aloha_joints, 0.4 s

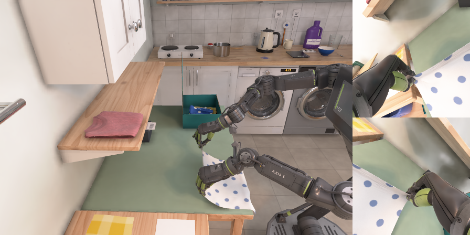R joints 75 18 -89 73 28 -59 74, 672 -58 931, 25 0 -97, 97 -2 25, 0, tips 15 43 124, 22 50 126, 4 48 126, -12 47 122, -28 87 110. L joints 57 33 -59 78 26 -56 47, 674 203 924, 24 1 -97, -97 -1 -24, 0, tips 14 -42 122, 22 -48 125, 5 -46 125, -13 -47 121, -28 -49 109. Torso joints 457. Base. Camera 727 852 1625, 6 -86 -51, -100 -5 -3
[1.000, 0.574, -1.030, 1.370, 0.459, -0.979, 0.815, 0.00, 0.014, -0.042, 0.122, 0.022, -0.048, 0.125, 0.005, -0.046, 0.125, -0.013, -0.047, 0.121, -0.028, -0.049, 0.109, 1.309, 0.321, -1.545, 1.277, 0.489, -1.030, 1.288, 0.00, 0.015, 0.043, 0.124, 0.022, 0.050, 0.126, 0.004, 0.048, 0.126, -0.012, 0.047, 0.122, -0.028, 0.087, 0.110, 0.457, 0.000, 0.000, 0.000]

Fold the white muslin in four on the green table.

[1.022, 0.544, -1.030, 1.301, 0.473, -0.955, 0.784, 0.00, 0.020, -0.072, 0.106, 0.018, -0.026, 0.113, 0.005, -0.036, 0.119, -0.013, -0.048, 0.122, -0.028, -0.049, 0.109, 1.314, 0.298, -1.539, 1.213, 0.507, -1.000, 1.256, 0.00, 0.020, 0.080, 0.102, 0.018, 0.028, 0.114, 0.005, 0.037, 0.120, -0.012, 0.047, 0.122, -0.028, 0.088, 0.110, 0.457, 0.000, 0.000, 0.000]
